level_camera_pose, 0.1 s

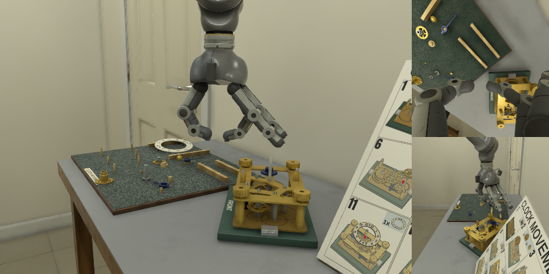R 25 160 686, 0 100 0, 97 0 -26, 23, tips 0 -24 158, 30 125 157, 0 22 160, -30 123 159. Base. Camera 267, 0 22 97, 100 -1 0
R506540422500600500597500474023t500500500i500500500m500500500r500500500 B500500500

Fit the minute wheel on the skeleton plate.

R497541430500600500595500469023i500499500r500502498
